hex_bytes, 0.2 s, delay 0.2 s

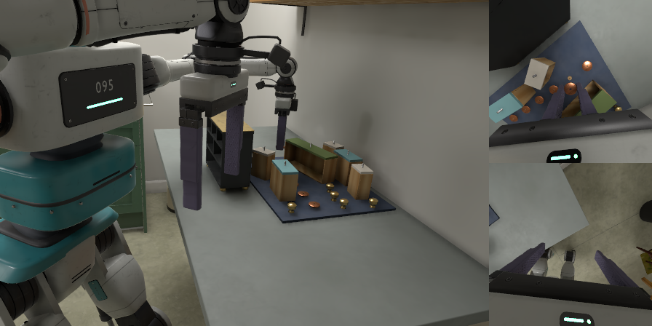R -33 237 528, 0 100 0, -36 0 -93, 128. L 146 395 1220, 1 100 -1, 17 0 98, 31. Base. Camera 497, 2 36 93, 100 -6 0

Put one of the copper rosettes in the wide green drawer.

80080080080080080000062A7C37DB80E800301D32800800800
